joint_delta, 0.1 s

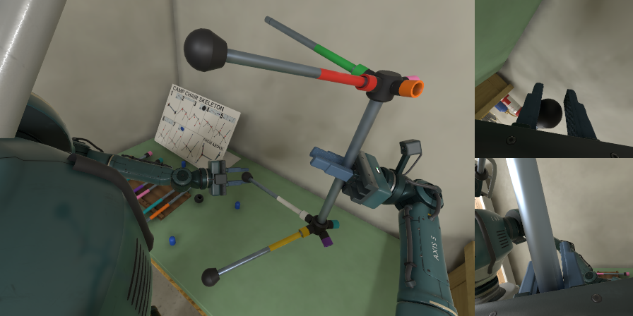R joints 59 20 -44 59 -26 99 -77, 475 -57 429, -56 79 24, 82 57 0, 18. L joints 19 48 -51 100 114 18 -121, 546 179 169, 90 -42 -11, 32 48 81, 29. Torso joints 442. Base. Camera 121 -186 677, 57 55 -61, 74 -67 8

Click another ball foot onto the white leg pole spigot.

R492486497492504504495482 L468480549478372463608499 B500500500
